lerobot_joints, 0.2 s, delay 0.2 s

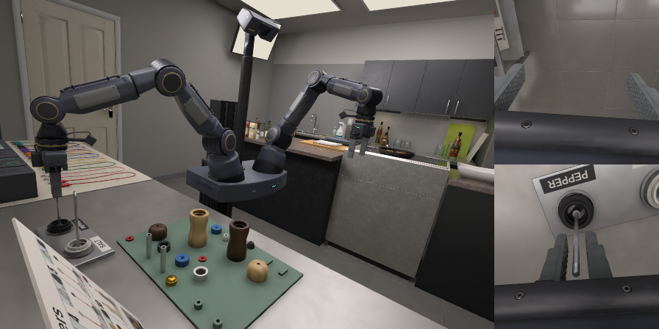R joints 77 31 -28 65 19 68 -10, 35 -744 994, 0 0 -100, 100 -5 0, 19. L joints -14 24 1 83 -20 79 20, 483 167 1139, 0 0 -100, 0 100 0, 110. Torso joints 573. Base. Camera 837 -842 1291, -67 70 -25, 70 70 11
{"right_j1.pos": 76.8, "right_j2.pos": 31.3, "right_j3.pos": -28.4, "right_j4.pos": 64.5, "right_j5.pos": 18.9, "right_j6.pos": 67.6, "right_j7.pos": -10.4, "right_grip.pos": 17, "left_j1.pos": -14.3, "left_j2.pos": 24.3, "left_j3.pos": 1.0, "left_j4.pos": 83.4, "left_j5.pos": -20.1, "left_j6.pos": 78.6, "left_j7.pos": 20.3, "left_grip.pos": 100, "t1.pos": 572.5, "forward.pos": 0.0, "left.pos": 0.0, "turn_left.pos": 0.0}

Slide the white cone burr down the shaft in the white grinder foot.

{"right_j1.pos": 76.6, "right_j2.pos": 29.7, "right_j3.pos": -28.7, "right_j4.pos": 63.4, "right_j5.pos": 18.3, "right_j6.pos": 70.2, "right_j7.pos": -10.0, "right_grip.pos": 17, "left_j1.pos": -14.3, "left_j2.pos": 24.3, "left_j3.pos": 1.0, "left_j4.pos": 83.4, "left_j5.pos": -20.1, "left_j6.pos": 78.5, "left_j7.pos": 20.3, "left_grip.pos": 100, "t1.pos": 572.5, "forward.pos": 0.0, "left.pos": -0.1, "turn_left.pos": 0.0}
